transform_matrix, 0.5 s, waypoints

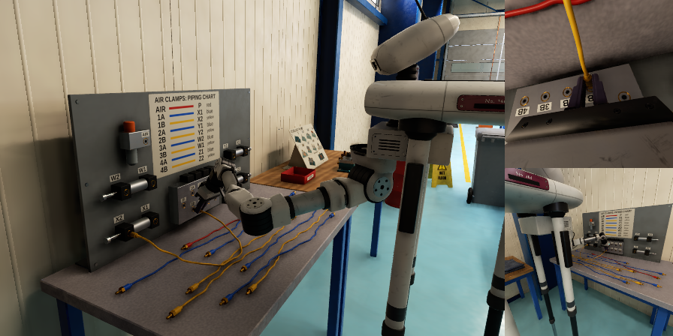R 883 4 938, 55 1 -84, 1 100 2, 14. Base. Camera 63 1070 1443, 46 -85 -24, -88 -48 1
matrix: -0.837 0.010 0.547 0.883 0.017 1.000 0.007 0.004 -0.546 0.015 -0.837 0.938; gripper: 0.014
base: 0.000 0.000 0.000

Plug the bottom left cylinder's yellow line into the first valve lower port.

matrix: -0.819 0.010 0.574 0.901 0.016 1.000 0.006 0.004 -0.574 0.014 -0.819 0.938; gripper: 0.000
